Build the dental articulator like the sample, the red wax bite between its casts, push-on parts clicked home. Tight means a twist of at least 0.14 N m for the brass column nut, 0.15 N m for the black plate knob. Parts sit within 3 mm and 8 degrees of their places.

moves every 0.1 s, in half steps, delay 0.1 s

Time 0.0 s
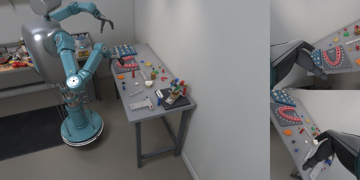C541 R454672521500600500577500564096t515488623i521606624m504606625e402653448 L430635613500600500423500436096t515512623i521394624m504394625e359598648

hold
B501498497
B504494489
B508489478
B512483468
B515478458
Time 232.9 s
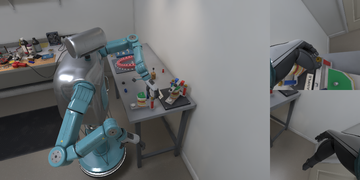C541 R485711375491600500599509506096t515488623i521606624m504606625e403688351 L520706473499600501411499545027t515474624i524432625m506432625e488641554

L501500498498392499500
L501498498501392498500
L501500498502396501500e511516402
L499506497502410501500
L498510499502430501500e500508437
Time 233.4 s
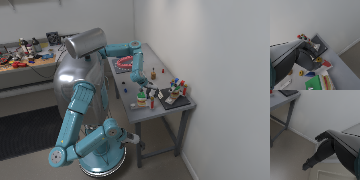C541 R485711375491600500599509506096t515488623i521606624m504606625e403688351 L521706473500600499411500454027t515474624i524432625m506432625e492645532

L498514499502460501500e499498461
L500512500500484500500e499492482
L500510500500496500500
hold
L500502500
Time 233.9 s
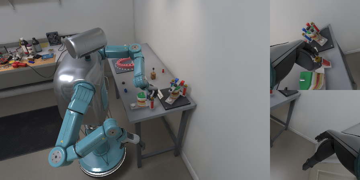C541 R485711376491600500599509506096t515488623i521606624m504606625e403688351 L520709473500600500426500432027t515474624i524432625m506432625e492645526

hold
Lt500497500i500503500m500503500
L502500501t500495500i500505500m500504500
Li500505500m500504500
L502500501t500496500i500505500m500504500
L500500500500504500500t500495499i500503499m500502499
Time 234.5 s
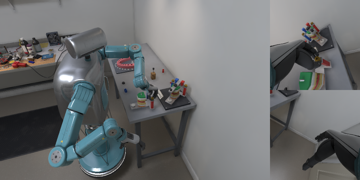C541 R485711375491600500599509506096t515488623i521606624m504606625e403688351 L521709473500600500426500433018t515470624i524437625m506436625e492645526

L500500500500522500500t502480493i498509496m499508496
L500500500500544500500t504467485i497516494m499515493
L501500503500574500500t504466483i497517493m499516492e499478560
L501498503500598500500t504466483i497518493
L501498503500608500500t504467484m500515493e489478593
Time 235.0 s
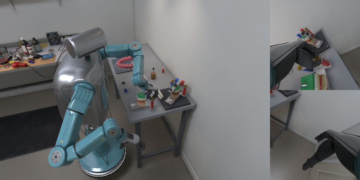C541 R485711375491600500599509506096t515488623i521606624m504606625e403688351 L520709473500600500405500468012t516466623i523439625m506439624e492641538

L503498503500610500500t503470486i498517494m500514494
L501498503500610500500t502473488i498515495m500512495e479484587
L501500503498608499500t501477490i498512496m499510496
L501500503497592501500t501481493i498510497m499508497e482482549
L501500503499576502500t500485495i499508497m500506498e489472521
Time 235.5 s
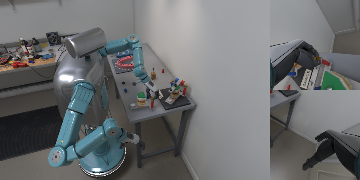C541 R485711376491600500599509506096t515488623i521606624m504606625e403688351 L520709473500600500420500560012t516466623i523439625m506439624e487637557

L502500501500568500500t500489497i499507498m500505499
L502500501500566500500t500491497i499506498m500505498
L504500502500562500500t500490497
L504500500500562500500t500488497i499507498e502568510
L503500499500566500500t500484494i498509497m500507497e503596503
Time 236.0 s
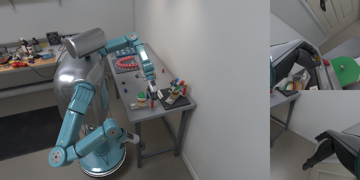C541 R485711375491600500599509506096t515488623i521606624m504606625e403688351 L521709473500600501468499595014t515467624i524439625m506439624e487641559

L502500501500580500500t500482494e507600479
L502500501500596500500i498510497m500508497
L502500501500606500500
L503500499500610500500
L503500499500610500500
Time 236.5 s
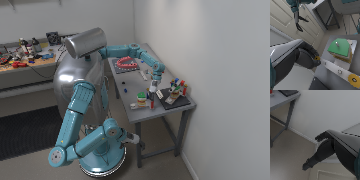C541 R485711375491600500599509506096t515488623i521606624m504606625e403688351 L521709474500600500547500588013t515466624i524438625m506439625e490657544

L501500498500608500500t500484495e509484365
L500500500502590501500t500485495m500508497
L500498500503568499500t500486495i499509497m500507497
L500500500503538499500t500487496m500506498
Li499508498
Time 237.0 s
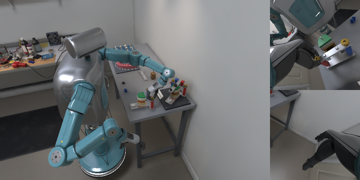C541 R485711375491600500599509506096t515488623i521606624m504606625e403688351 L521709473499600499595501530013t515467624i524439625m506439625e491655518

Lt500488496i498507498
hold
Lt500492498i499505499m500504499
L500498500t500497499i500502499m500501499
L498498499t500501500i501500500m500499500
Lt500501500i500499500m500499500
